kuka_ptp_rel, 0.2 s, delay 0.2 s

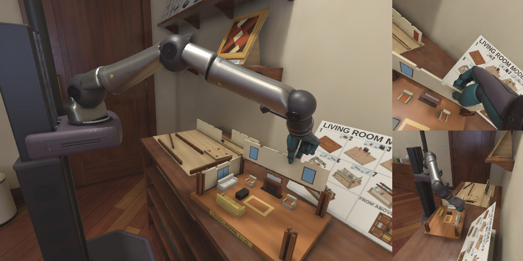R joints 44 70 -6 40 49 60 -77, 630 -418 173, 3 10 -99, 98 20 5, 1, tips 14 38 124, 24 54 125, 6 54 126, -10 43 56, -22 42 51. Torso joints 695. Base. Camera 71 -766 460, 46 83 -32, 88 -48 2

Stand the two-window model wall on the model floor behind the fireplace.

PTP_REL {A1 0.12, A2 1.18, A3 0.47, A4 0.24, A5 0.22, A6 -1.14, A7 -1.04}
GRIP(0.0)
